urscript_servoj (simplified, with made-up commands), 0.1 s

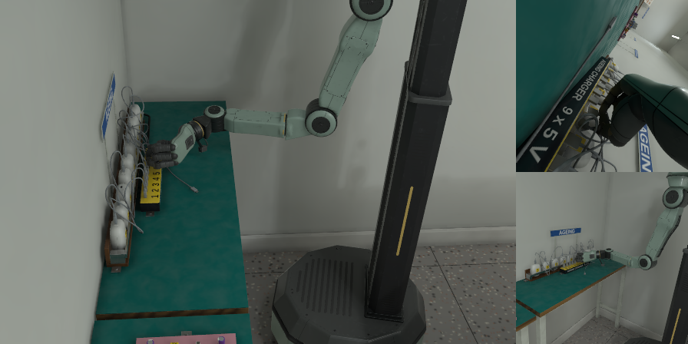R joints -3 9 81 80 -52 -169, 698 201 79, 95 28 -16, -29 96 -1, 0, tips 18 48 129, 26 62 132, 8 54 76, -14 52 68. Torso joints 655. Base. Camera 147 1732 1114, 11 -82 -56, -99 -15 4
servoj([-0.0464, 0.1526, 1.4191, 1.3969, -0.9015, -2.9425])
rq_move(255)
set_thumb([0.018, 0.048, 0.129])
set_index([0.026, 0.062, 0.132])
set_middle([0.008, 0.054, 0.076])
set_ring([-0.014, 0.052, 0.068])
set_torso([0.655])
set_base([0.000, 0.000, 0.0000])

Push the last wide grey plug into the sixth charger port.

servoj([-0.0441, 0.1414, 1.4453, 1.3860, -0.9060, -2.9253])
set_thumb([0.024, 0.061, 0.122])
set_index([0.028, 0.050, 0.123])
set_base([0.000, 0.000, -0.0001])
